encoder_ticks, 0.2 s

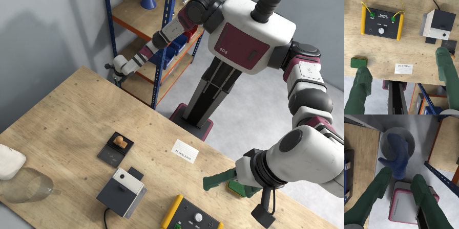R joints -3 32 61 28 -61 79, 249 -522 785, -1 -14 -99, -100 4 0, 32. L joints 101 26 20 -158 108 -151, 623 154 1370, 23 -7 -97, 42 -89 17, 100. Torso joints 923. Camera 769 -4 1821, -45 -10 -89, -52 84 16
2011,2407,2737,2361,1358,2942,32,3192,2339,2274,254,3276,327,100,923

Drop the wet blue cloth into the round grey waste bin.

2013,2404,2736,2352,1357,2946,62,3193,2338,2271,253,3275,326,100,923
